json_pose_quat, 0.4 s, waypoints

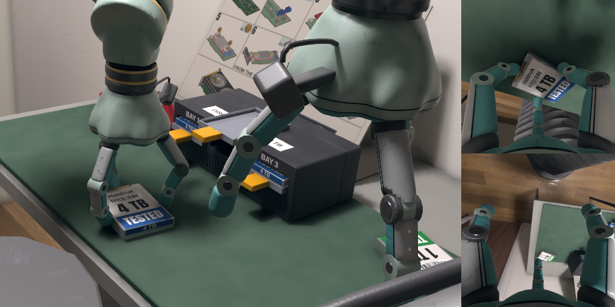R 381 40 216, 0 0 -100, 0 100 0, 142, tips 0 -82 147, 71 41 147, -71 41 147. L 306 416 29, 0 0 -100, 97 -24 0, 71, tips 0 44 146, 36 -20 146, -39 -23 146. Camera 168 -309 448, 31 85 -43, 95 -31 9
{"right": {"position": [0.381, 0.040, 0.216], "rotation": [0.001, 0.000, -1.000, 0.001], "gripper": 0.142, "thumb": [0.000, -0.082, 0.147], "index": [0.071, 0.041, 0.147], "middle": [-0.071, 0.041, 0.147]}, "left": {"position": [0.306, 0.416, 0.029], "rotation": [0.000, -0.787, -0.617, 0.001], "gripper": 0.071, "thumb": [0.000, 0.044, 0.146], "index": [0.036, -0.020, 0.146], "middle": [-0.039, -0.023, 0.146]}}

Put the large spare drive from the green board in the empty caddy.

{"left": {"position": [0.310, 0.419, 0.092], "rotation": [-0.009, -0.835, -0.551, -0.005], "gripper": 0.056, "thumb": [0.000, 0.027, 0.143], "index": [0.016, -0.009, 0.140], "middle": [-0.018, -0.010, 0.141]}}
